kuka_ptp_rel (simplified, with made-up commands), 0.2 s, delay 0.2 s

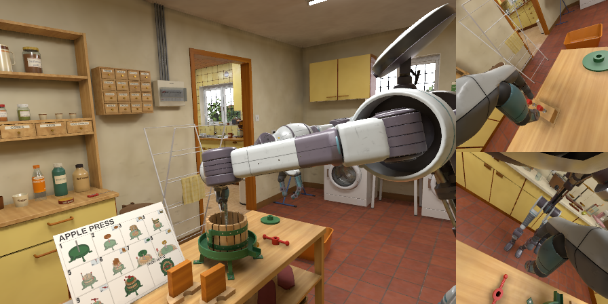R joints 106 25 -93 98 -60 100 69, 544 -7 258, 0 0 -100, -99 -11 0, 28, tips 21 34 153, 33 82 154, 9 82 154. L joints 98 34 -94 76 70 -42 20, 886 103 142, 0 0 -100, -87 49 -1, 17, tips 22 -32 153, 23 -84 155, 9 -54 93. Torso joints 503. Camera -216 1003 628, 75 -65 -14, -66 -75 -5

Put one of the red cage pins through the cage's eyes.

R: PTP_REL {A1 0.03, A2 0.02, A3 0.01, A4 0.07, A5 0.01, A6 -0.01, A7 0.05}
R: GRIP(27.6)
L: PTP_REL {A1 -0.75, A2 -0.43, A3 -0.43, A4 -0.84, A5 -0.39, A6 1.07, A7 0.02}
L: GRIP(6.9)
L: SET_thumb({thumb_x 0.1, thumb_y -2.4, thumb_z 0.0})
L: SET_index({index_x 1.2, index_y 3.3, index_z 0.1})
